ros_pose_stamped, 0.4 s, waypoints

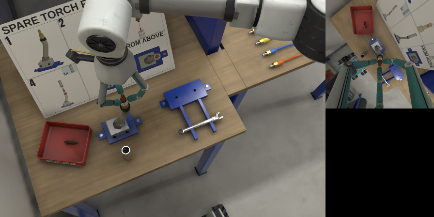R 525 90 209, 0 0 -100, 51 -86 0, 18, tips 0 -15 200, 14 7 199, -14 7 200. Camera 183 125 980, 34 -14 -93, -35 -94 1
pose: {position: {x: 0.5250, y: 0.0897, z: 0.2087}, orientation: {x: 0.965, y: 0.263, z: -0.001, w: 0.001}}
gripper: {position: 0.0182}
thumb: {thumb_x: 0.0000, thumb_y: -0.0154, thumb_z: 0.2000}
index: {index_x: 0.0135, index_y: 0.0075, index_z: 0.1993}
middle: {middle_x: -0.0136, middle_y: 0.0074, middle_z: 0.1997}

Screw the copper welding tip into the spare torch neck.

pose: {position: {x: 0.5257, y: 0.0895, z: 0.2089}, orientation: {x: 0.692, y: 0.722, z: 0.000, w: 0.000}}
thumb: {thumb_x: 0.0000, thumb_y: -0.0153, thumb_z: 0.2000}
index: {index_x: 0.0137, index_y: 0.0075, index_z: 0.1993}
middle: {middle_x: -0.0138, middle_y: 0.0074, middle_z: 0.1997}
